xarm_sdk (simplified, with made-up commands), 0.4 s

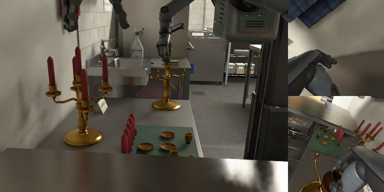R 308 -332 1058, -18 7 -98, 33 94 1, 20, tips 13 29 122, 25 64 124, 6 66 124, -14 43 57. L 461 489 1262, 0 0 -100, -82 -58 0, 96, tips 17 13 122, 29 -106 123, 6 -107 125, -18 -107 121. Base. Camera 321 1035 1280, 8 -95 -30, -100 -8 1
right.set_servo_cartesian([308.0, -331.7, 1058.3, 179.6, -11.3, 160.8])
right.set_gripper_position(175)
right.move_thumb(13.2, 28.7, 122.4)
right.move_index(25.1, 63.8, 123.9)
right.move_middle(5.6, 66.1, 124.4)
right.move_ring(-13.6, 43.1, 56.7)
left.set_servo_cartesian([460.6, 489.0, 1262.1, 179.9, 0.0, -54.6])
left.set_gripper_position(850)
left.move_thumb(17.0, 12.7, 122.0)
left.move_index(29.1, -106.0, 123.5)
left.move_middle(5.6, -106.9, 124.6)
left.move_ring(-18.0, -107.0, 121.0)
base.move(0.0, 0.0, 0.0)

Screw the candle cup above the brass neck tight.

right.set_servo_cartesian([308.0, -331.7, 1058.6, 179.6, -10.9, 133.6])
right.set_gripper_position(42)
right.move_thumb(22.2, 48.7, 116.4)
right.move_index(24.3, 55.8, 121.5)
right.move_middle(5.6, 55.8, 120.6)
right.move_ring(-13.5, 43.2, 56.7)
left.set_servo_cartesian([461.2, 489.4, 1261.7, 179.9, 0.0, -54.6])
